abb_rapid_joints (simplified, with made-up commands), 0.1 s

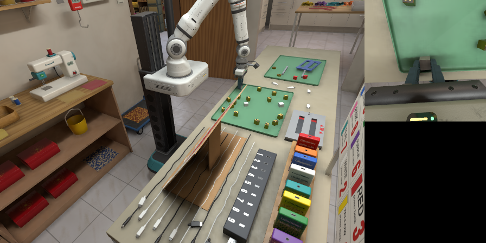R joints -31 36 133 1 11 28, 381 196 27, 0 1 -100, 4 -100 -1, 23. Torso joints 573. Base. Camera 737 -964 642, -47 65 -59, 84 53 -9
MoveAbsJ [-31.3,35.7,132.9,0.8,11.0,28.4], v10, fine, tool0;
g_MoveTo 22.6;
Set_torso [572.5];
Set_base [0.0,0.0,0.0];

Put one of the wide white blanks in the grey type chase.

g_MoveTo 15.6;
Set_base [0.1,0.0,0.0];
